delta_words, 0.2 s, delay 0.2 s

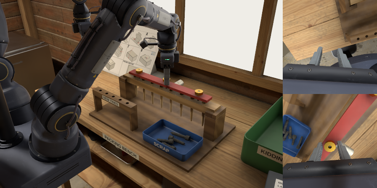R 81 477 976, 0 100 0, 6 0 100, 39. L -249 390 1127, 0 100 0, 39 0 -92, 40. Base. Camera 1492, -2 48 88, 100 4 0

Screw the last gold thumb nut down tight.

R up 1 ccw 37 close 22 L right 0 B500500500
